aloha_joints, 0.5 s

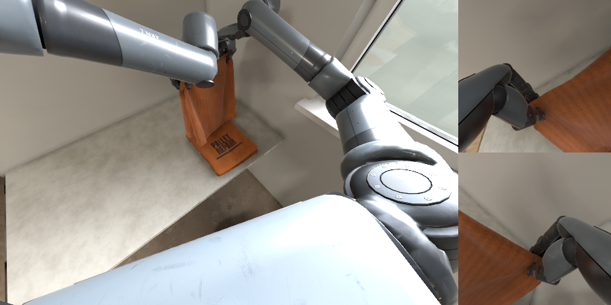R joints 58 53 -36 84 72 -60 3, 738 -203 411, 16 11 -98, 84 51 19, 2, tips 12 32 123, 24 49 124, 6 51 125, -13 48 121. L joints 122 30 -111 97 79 -78 122, 625 -26 408, 15 9 -98, -84 -51 -17, 3, tips 18 -33 124, 24 -51 125, 6 -52 125, -13 -48 121. Torso joints 790. Base. Head -18 58. Camera 116 -22 730, 50 -16 -85, -31 -95 0
[2.124, 0.518, -1.944, 1.695, 1.373, -1.353, 2.132, 0.03, 0.018, -0.033, 0.124, 0.024, -0.051, 0.125, 0.006, -0.052, 0.125, -0.013, -0.048, 0.121, 1.008, 0.920, -0.629, 1.467, 1.249, -1.047, 0.053, 0.02, 0.012, 0.032, 0.123, 0.024, 0.049, 0.124, 0.006, 0.051, 0.125, -0.013, 0.048, 0.121, 0.790, 0.000, 0.000, 0.000, -0.315, 1.012]

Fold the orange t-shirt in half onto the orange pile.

[2.052, 0.531, -2.012, 1.573, 1.213, -1.220, 2.016, 0.00, 0.023, -0.075, 0.102, 0.022, -0.024, 0.111, 0.006, -0.040, 0.118, -0.013, -0.048, 0.121, 1.061, 0.805, -0.674, 1.317, 1.116, -0.930, 0.130, 0.00, 0.022, 0.073, 0.102, 0.022, 0.025, 0.111, 0.006, 0.038, 0.118, -0.012, 0.042, 0.118, 0.790, 0.000, 0.000, 0.000, -0.314, 1.012]
